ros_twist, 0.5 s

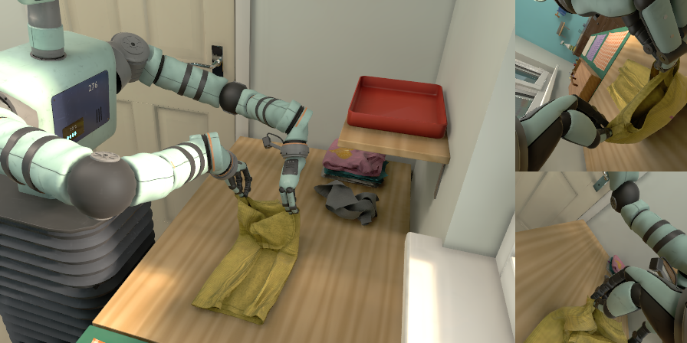R 444 84 143, 20 9 -98, 13 99 11, 0, tips 11 40 102, 19 43 105, 3 43 104. L 573 77 139, 22 2 -97, -4 100 1, 0, tips 14 -35 103, 17 -48 105, 3 -46 105. Base. Camera 726 -720 723, -25 82 -52, 95 30 2

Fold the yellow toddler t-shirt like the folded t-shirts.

right_twist: {linear: {x: -0.009, y: -0.140, z: 0.003}, angular: {x: 0.14, y: -0.01, z: -0.02}}
right_gripper: {position: 0.000}
right_thumb: {thumb_x: -0.004, thumb_y: -0.021, thumb_z: 0.011}
right_index: {index_x: 0.002, index_y: 0.016, index_z: 0.009}
right_middle: {middle_x: 0.000, middle_y: 0.008, middle_z: 0.002}
left_twist: {linear: {x: -0.007, y: -0.132, z: 0.003}, angular: {x: 0.12, y: -0.07, z: 0.02}}
left_gripper: {position: 0.000}
left_thumb: {thumb_x: 0.000, thumb_y: 0.000, thumb_z: 0.000}
left_index: {index_x: 0.000, index_y: 0.000, index_z: 0.000}
left_middle: {middle_x: 0.000, middle_y: 0.000, middle_z: 0.000}
cmd_vel: {linear: {x: 0.000, y: 0.000}, angular: {z: 0.000}}
